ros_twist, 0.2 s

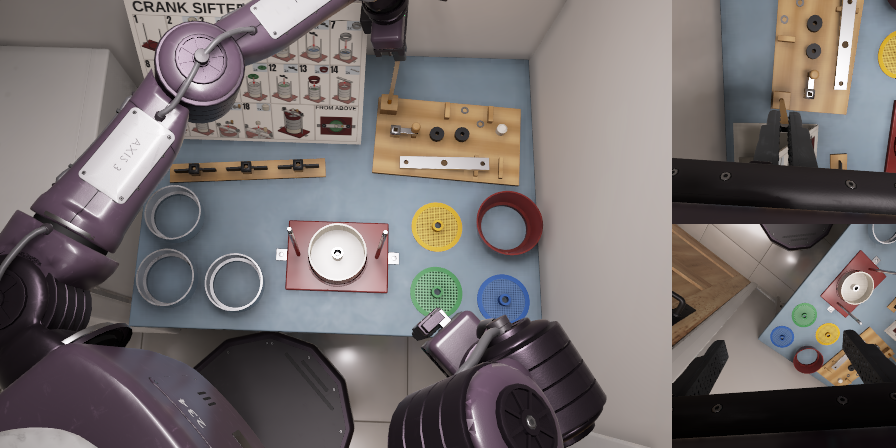R 359 -114 520, 0 0 -100, 0 100 0, 110. L 701 303 230, 17 -19 -97, -73 -68 0, 7. Base. Camera 272 -22 1109, 16 18 -97, 75 -66 0

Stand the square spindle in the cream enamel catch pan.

right_twist: {linear: {x: 0.000, y: 0.000, z: 0.000}, angular: {x: 0.00, y: 0.00, z: 0.00}}
right_gripper: {position: 0.110}
left_twist: {linear: {x: -0.052, y: -0.028, z: 0.125}, angular: {x: 0.00, y: 0.00, z: 0.00}}
left_gripper: {position: 0.000}
cmd_vel: {linear: {x: 0.000, y: 0.000}, angular: {z: 0.00}}
